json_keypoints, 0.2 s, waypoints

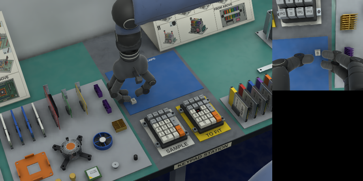R 766 168 875, 0 -1 -100, 1 100 -1, 18, tips 0 -21 159, 15 20 160, -15 19 160. Camera -237 438 1964, 67 -19 -72, -31 -95 -3
{"arm": {"points": [766.5, 168.8, 994.5, 765.8, 149.1, 874.6, 766.1, 187.2, 874.4], "thumb": [0.0, -21.2, 158.7], "index": [15.2, 19.5, 159.7], "middle": [-15.2, 19.4, 159.7]}}

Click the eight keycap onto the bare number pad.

{"arm": {"points": [765.8, 168.5, 992.9, 765.8, 148.9, 873.0, 766.0, 187.3, 872.9], "thumb": [0.0, -21.6, 158.7], "index": [15.2, 19.4, 159.8], "middle": [-15.2, 19.0, 159.5]}}
